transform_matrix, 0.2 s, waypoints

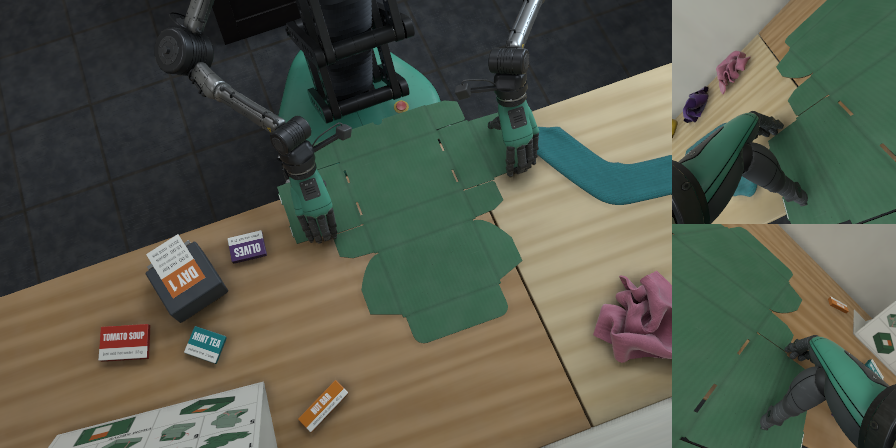R 543 -252 820, -8 2 -100, 100 -2 -8, 96, tips 15 -12 123, 21 107 124, 4 102 126, -13 107 122, -28 104 102. L 549 166 819, -8 0 -100, -100 1 8, 96, tips 15 12 123, 21 -106 124, 3 -103 126, -12 -107 122, -28 -104 102. Base. Camera 1081 -337 2180, -34 7 -94, 34 94 -5
right matrix: 0.017 0.996 -0.084 0.543 1.000 -0.016 0.018 -0.252 0.017 -0.084 -0.996 0.820; gripper: 0.096; thumb: 0.015 -0.012 0.123; index: 0.021 0.107 0.124; middle: 0.004 0.102 0.126; ring: -0.013 0.107 0.122; little: -0.028 0.104 0.102
left matrix: -0.010 -0.997 -0.076 0.549 -1.000 0.010 -0.004 0.166 0.005 0.076 -0.997 0.819; gripper: 0.096; thumb: 0.015 0.012 0.123; index: 0.021 -0.106 0.124; middle: 0.003 -0.103 0.126; ring: -0.012 -0.107 0.122; little: -0.028 -0.104 0.102
base: 0.000 0.000 0.000

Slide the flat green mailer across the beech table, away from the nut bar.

right matrix: 0.012 0.995 -0.102 0.547 1.000 -0.011 0.015 -0.252 0.014 -0.102 -0.995 0.815; index: 0.021 0.106 0.124; middle: 0.004 0.100 0.126
left matrix: -0.002 -0.994 -0.107 0.551 -1.000 0.002 -0.006 0.167 0.006 0.107 -0.994 0.812; middle: 0.004 -0.097 0.127
base: -0.016 0.000 0.001
